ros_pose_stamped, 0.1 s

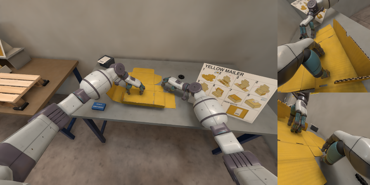R 809 -177 827, 37 41 -83, 58 60 55, 15, tips 22 42 152, 30 77 154, 6 78 154. L 733 69 822, 0 0 -100, -10 99 0, 73, tips 21 -10 153, 30 -103 154, 6 -104 154. Base. Head 3 49. Camera 152 5 1498, 65 4 -75, 6 -100 0
right_pose: {position: {x: 0.8094, y: -0.1773, z: 0.8274}, orientation: {x: 0.359, y: 0.888, z: 0.270, w: 0.101}}
right_gripper: {position: 0.0149}
right_thumb: {thumb_x: 0.0216, thumb_y: 0.0422, thumb_z: 0.1523}
right_index: {index_x: 0.0297, index_y: 0.0775, index_z: 0.1543}
right_middle: {middle_x: 0.0060, middle_y: 0.0775, middle_z: 0.1543}
left_pose: {position: {x: 0.7326, y: 0.0688, z: 0.8224}, orientation: {x: 0.053, y: -0.999, z: 0.000, w: 0.001}}
left_gripper: {position: 0.0732}
left_thumb: {thumb_x: 0.0208, thumb_y: -0.0096, thumb_z: 0.1531}
left_index: {index_x: 0.0301, index_y: -0.1029, index_z: 0.1542}
left_middle: {middle_x: 0.0059, middle_y: -0.1035, middle_z: 0.1538}
base: {forward: 0.0000, left: 0.0000, turn_left: 0.000}
head: {pan: 0.060, tilt: 0.859}

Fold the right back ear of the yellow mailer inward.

right_pose: {position: {x: 0.8123, y: -0.1753, z: 0.8247}, orientation: {x: 0.359, y: 0.888, z: 0.269, w: 0.100}}
right_gripper: {position: 0.0197}
right_thumb: {thumb_x: 0.0211, thumb_y: 0.0371, thumb_z: 0.1533}
right_middle: {middle_x: 0.0060, middle_y: 0.0771, middle_z: 0.1541}
left_pose: {position: {x: 0.7326, y: 0.0708, z: 0.8044}, orientation: {x: 0.053, y: -0.998, z: -0.017, w: 0.002}}
left_gripper: {position: 0.0767}
left_thumb: {thumb_x: 0.0209, thumb_y: -0.0101, thumb_z: 0.1532}
left_index: {index_x: 0.0292, index_y: -0.1069, index_z: 0.1551}
left_middle: {middle_x: 0.0060, middle_y: -0.1070, middle_z: 0.1548}
base: {forward: 0.0001, left: -0.0001, turn_left: 0.000}
